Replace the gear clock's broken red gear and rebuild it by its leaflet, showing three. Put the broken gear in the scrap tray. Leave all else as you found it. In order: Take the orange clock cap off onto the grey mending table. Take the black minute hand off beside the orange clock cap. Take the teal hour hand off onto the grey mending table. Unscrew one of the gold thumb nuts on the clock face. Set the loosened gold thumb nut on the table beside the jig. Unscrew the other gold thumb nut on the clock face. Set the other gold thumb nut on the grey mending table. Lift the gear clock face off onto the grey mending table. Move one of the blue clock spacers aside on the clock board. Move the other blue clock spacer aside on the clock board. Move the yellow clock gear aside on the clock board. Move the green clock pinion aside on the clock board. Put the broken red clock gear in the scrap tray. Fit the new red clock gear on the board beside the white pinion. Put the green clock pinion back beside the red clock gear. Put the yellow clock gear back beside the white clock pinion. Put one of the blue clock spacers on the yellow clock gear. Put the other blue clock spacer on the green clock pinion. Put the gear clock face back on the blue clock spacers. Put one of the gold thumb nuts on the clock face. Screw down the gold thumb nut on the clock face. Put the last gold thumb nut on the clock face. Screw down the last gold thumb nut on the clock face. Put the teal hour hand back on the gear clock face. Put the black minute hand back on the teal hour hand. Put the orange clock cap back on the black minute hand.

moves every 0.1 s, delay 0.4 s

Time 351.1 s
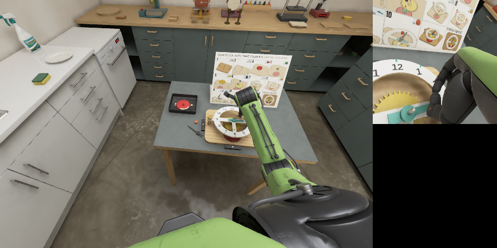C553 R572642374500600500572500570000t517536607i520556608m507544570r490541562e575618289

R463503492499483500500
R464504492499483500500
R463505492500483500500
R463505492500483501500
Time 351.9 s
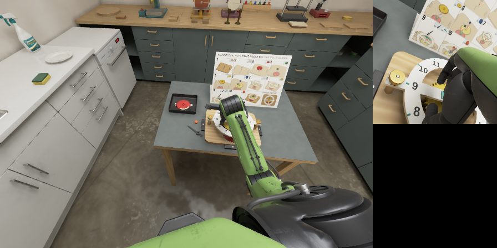C553 R545643368500600500534500594023t517521606i516573608m506544574r490540566e563626283

R464522492500484501500
R471527494500487501500
R479528495500491500500
R489524497500495500500
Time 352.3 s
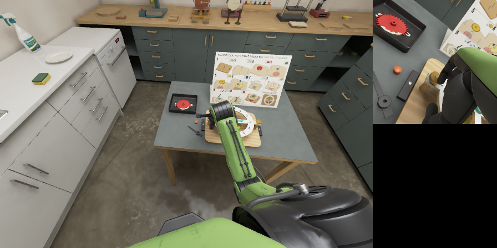C553 R530646364501600500509500600023t517521606i516573608m506544574r490540566e553630279

R496518499500498500500
R499509500
R499503500
hold
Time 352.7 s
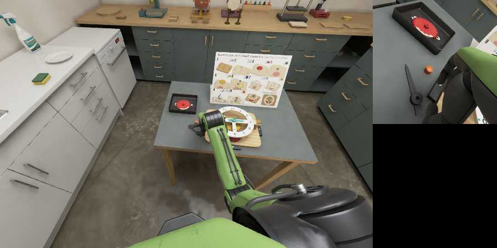C553 R519656362500600500493500600023t517521606i516573608m506544574r490540566e545633273

R499500500500500500500
hold
R498504500500499500500
R497509501
R496514502500498500500
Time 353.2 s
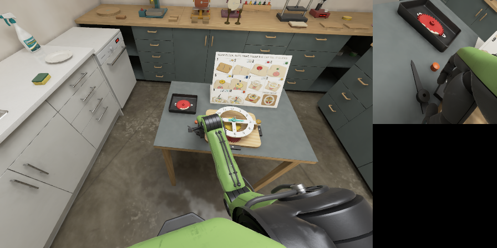C553 R519660362500600500492500600023t517521606i516573608m506544574r490540566e544634272

R495516502500498500500t500504500i500496500
R497514501t500505500i500495500
R499510501500499500500
R500506500i500495500
Ri500495500
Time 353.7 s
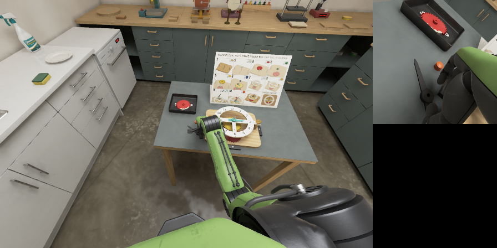C553 R518663363500600500490500599023t517521606i516573608m506544574r490540566e544634271

Rt501502500i501495500
Rt501503500i501495500
Rt501503500i501495500
Rt500504500i500495500
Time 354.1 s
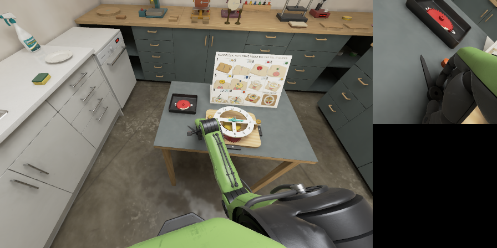C553 R517668363500600500488500599016t517525606i517568608m506544574r490540566e543634271

Rt500501500i500498499
R500500500t500503498i501496497m500500498r500501498
Rt500506497i501493496m500500497r500500497
Ri501493496
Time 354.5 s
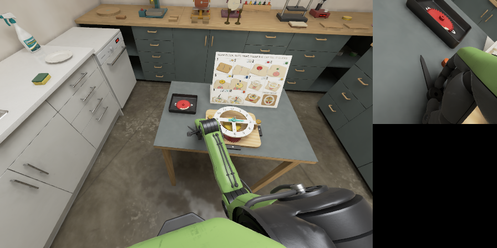C553 R517668363500600500488500599011t518528606i518563608m506544574r490540566e543634271

Rt500508497i501491496m500500497r500500497
Rm500500497r500500497
Rm500500497
Rm500500497r500500497
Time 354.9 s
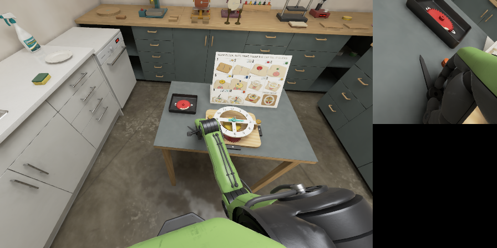C553 R517668363500600500488500599010t518529606i518563608m506544572r490541564e543634271

R500500500
R500497500m501500497r500501497
R500494500
R500490501m500500497r500501498
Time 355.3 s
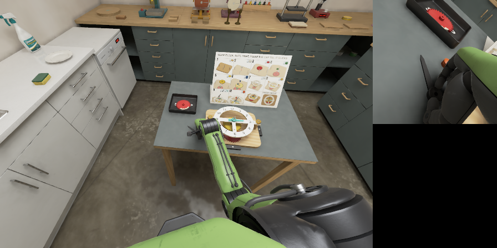C553 R517668363500600500488500599009t518529607i518563608m506544568r490540561e543634271

R500487500
R500483500500501500500
R500480500m500501499r500502499
R500482501
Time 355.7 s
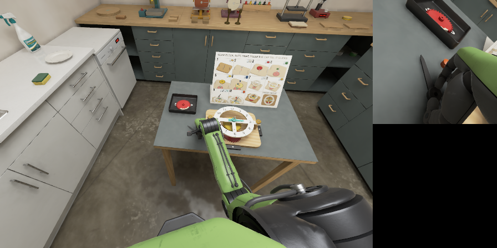C553 R517667363500600500488500599009t518529607i518563608m507544565r490541557e543634271

R500486500
hold
R500497500
hold
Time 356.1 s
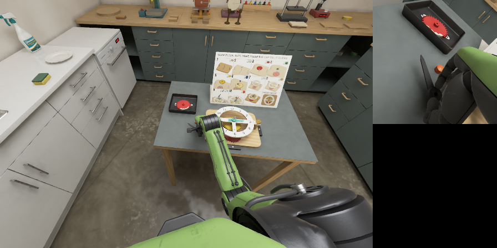C553 R517660363500600500489500599010t518529607i518563608m506544563r490542556e543634272

hold
B500500502
B500500511
B500500525
R499500500 B500500534
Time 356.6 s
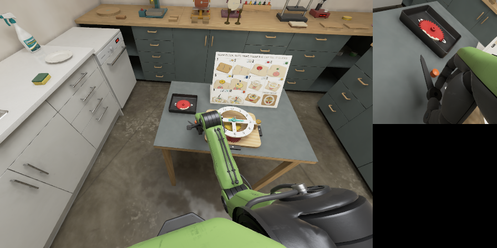C553 R517656363500600500489500599010t518529607i518563608m506545563r490543556e543633274

R498500500 B500500530
hold
R501500500
hold
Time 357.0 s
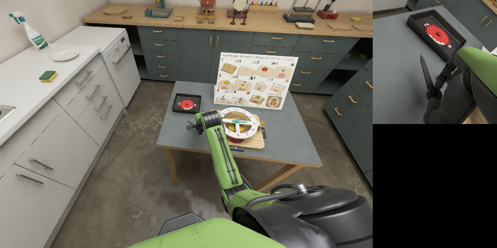C553 R517656363500600500489500599010t518529607i518563608m506545563r490543556e543633273

hold
hold
hold
R505497500500502500500
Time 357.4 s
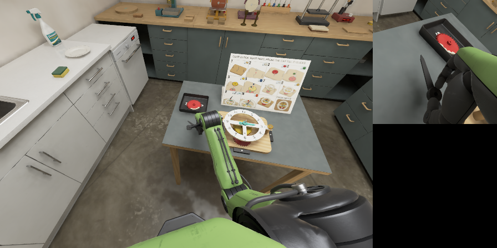C553 R517656363500600500489500599010t518529607i518563608m506545563r490543556e542633274

R513494500500505500500
R521490501500509500500
R527487502500512500500
R533484502500514500500
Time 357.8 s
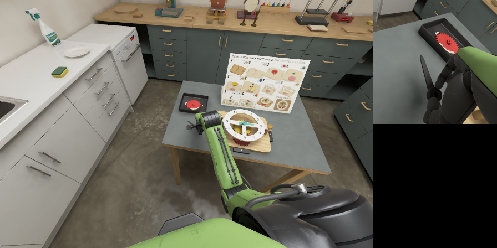C553 R517656363500600500490500599010t518529607i518563608m506545563r490543556e543633274

R537482502500516500500
R538483502500518500500
R538485503500518500500
R537488503500518500500
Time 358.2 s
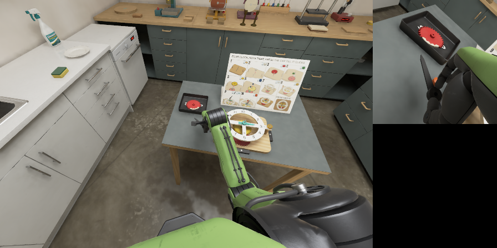C553 R526652363500600500503500600010t518529607i518563608m506545563r490543556e548632275

R537490502500518499500
R536492502500518499500
R536493502500518500500
R535494502500518500500
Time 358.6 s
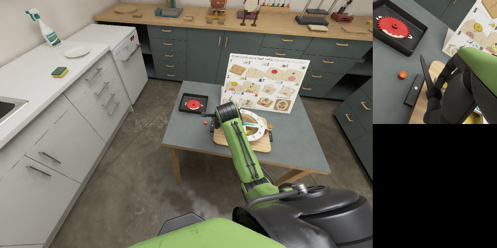C553 R541646364500600500528500596010t518529607i518563608m506545563r490543556e559629278

R534495501500518500500
R533496501500518500500
R532496501500518499500
R528497502500516499500
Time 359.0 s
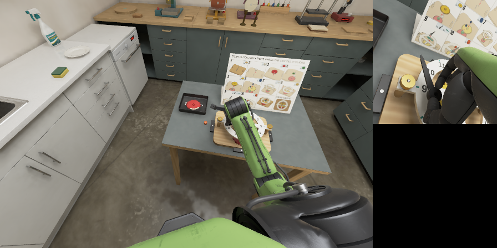C553 R556642365500600500552500585010t518529607i518563608m506545563r490543556e569625281

R524498501500513499500
R518500500500510499500
R513500500500507499500
hold
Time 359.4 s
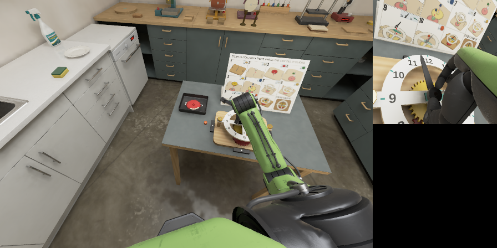C553 R569641366500600500572500569010t518529607i518563608m506545563r490543556e576620284

R502500500t500508495i502491497
hold
hold
R501502501
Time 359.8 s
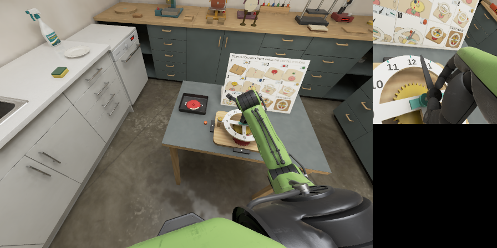C553 R575641366500600500580500560010t518529607i518563608m506545563r490543556e579618285

R501505502
R501507501500499500500
R500506500
R500504500
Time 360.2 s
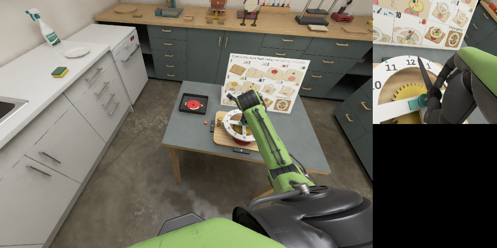C553 R576641366501600500580499560010t517530607i518563609m506545563r490543556e579618285

hold
hold
hold
R499503500500498499500
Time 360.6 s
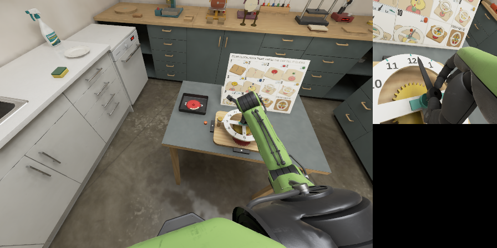C553 R576643367501600500580499560009t517530606i519563609m506545563r490543556e579618284

R499505500499496499500
R500506500498496499500
R500506501499496499500
R499506500499497499500
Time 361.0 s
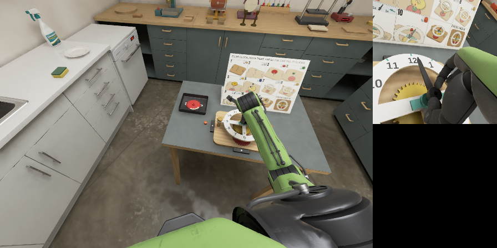C553 R576644367500600500580499561009t517530606i519563609m506545563r490543556e579618284

R500506500500498500500
R500505501500499500500
hold
hold
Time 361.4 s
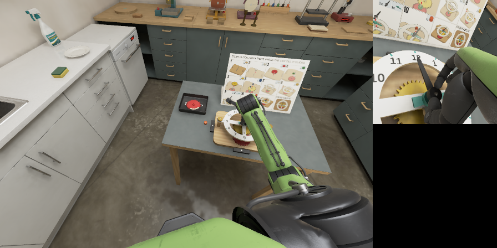C553 R576646367502600499576499565009t517530606i519563609m506545563r490543556e579619283

hold
R500500500500501501500
R500500500501502501500
R500500500501503501500
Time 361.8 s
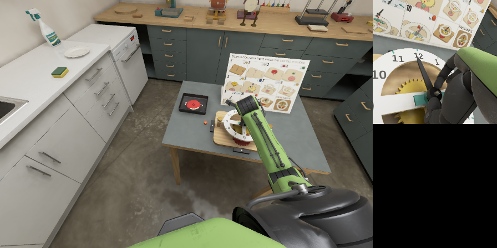C553 R576648367502600499575499566009t517530606i519563609m506545563r490543556e579619283

R500500500501502501500
R500500500501502501500
R500500500501502501500t502506497i501490495
R500500500501503501500
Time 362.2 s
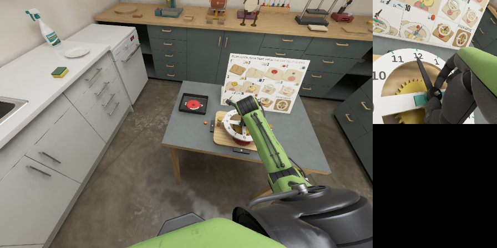C553 R576648367501600499576499565009t517530606i519563609m506545563r490543556e579619283

R500500500502503501500
R500500500502503501500
R500500500502503501500
R499499500501502501500
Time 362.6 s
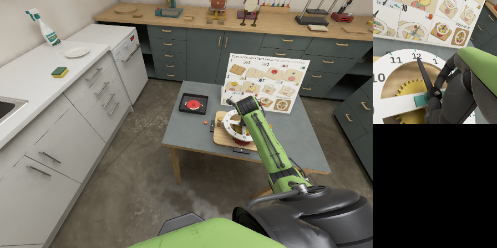C553 R576648367500600501578499562010t517530607i518563609m506545563r490543556e579619282

R499499500501502501500
R500500500501502501500
hold
hold
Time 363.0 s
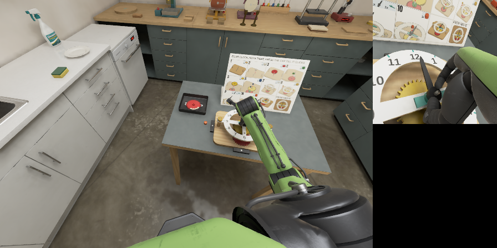C553 R576648367498600504581499559010t518530607i518563609m506545563r490543556e580619282

R499499500500499500500
R499499500499498499500
hold
R500500501499498499500
R500500501499498499500
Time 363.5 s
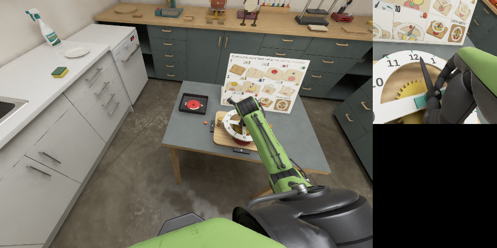C553 R576648367497600505582499557010t518530607i518563609m506545563r490543556e580619282

R499500500498498499500
R499500500
hold
hold
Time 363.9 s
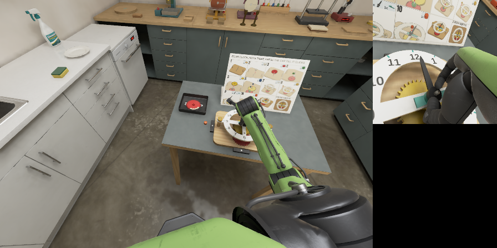C553 R576648367498600503581499559010t518530607i518563609m506545563r490543556e580619282

Rt500505497i501493496
Rt500502499i500497499
Rt500499500i500501500
Rt500497500i500502500
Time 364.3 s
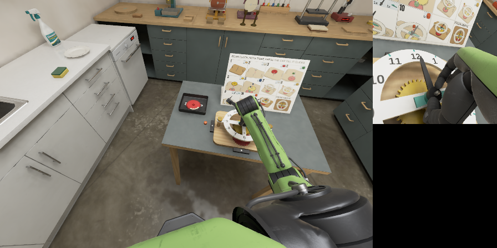C553 R576648367499600502580500561010t518530607i518563609m506545563r490543556e579619282

R500500500t500496501i500503500
Rt500495500i500504500
Rt499492501i499509499m500499505r500498504
Rt499494500m500499506r500497506
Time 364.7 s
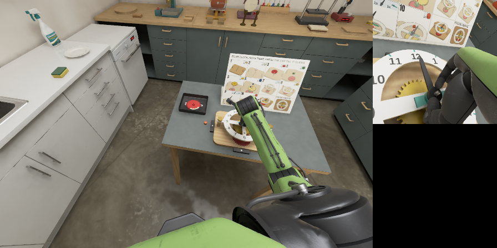C553 R576648367499600502580500561010t518529607i518564609m506545563r490543556e579619282

Rt499497499i499505499m500500506r500498507
Rm500500506r500499506
R500499500t500501499i500499499m500500506r500499505
R500493500500501500500t500504499i500496499m500499504r500500502
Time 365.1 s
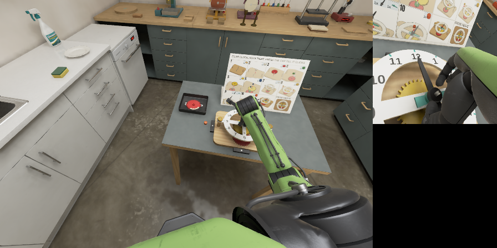C553 R576648367499600502580500561021t517522607i517571609m506544565r490542558e579619282

R499486500500502500500t500502500i500498500m500500502r500500501
R496480501t500503500i500498500
R492478502500499500500t500500501i500501500r500500501
R485486504500493500500
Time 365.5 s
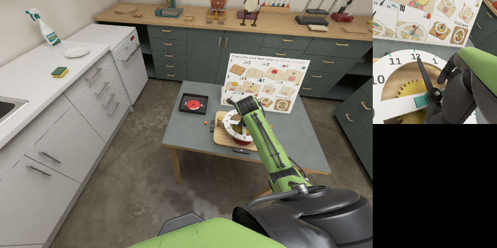C553 R576647367499600501580500560023t517520606i516573607m506544573r490540565e579619282

R478496506500486500500t500499500
R473503507500483500500
R471504507500482500500
R470505508499482500500
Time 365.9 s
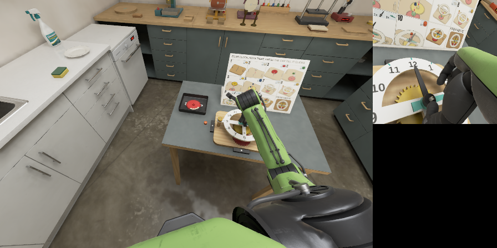C553 R574640367499600502580499560020t517523607i517571607m506544574r490540566e579618285

R469506508499482500500
R467506509500482500500
R465506509500482500500
R464507509500482500500
